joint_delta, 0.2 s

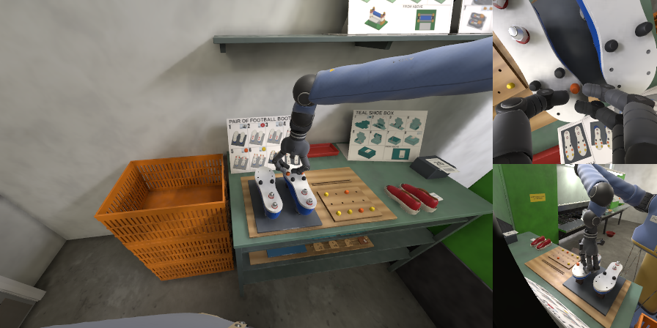R joints 113 15 -111 103 -69 18 89, 721 55 139, 0 2 -100, 3 100 2, 14, tips 0 -21 159, 15 21 161, -15 11 158. Torso joints 662. Base. Camera 137 28 638, 72 29 -64, 37 -93 0

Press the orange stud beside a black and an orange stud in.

R500506510506511501507503t500500500i500499499m500508501 B500500500
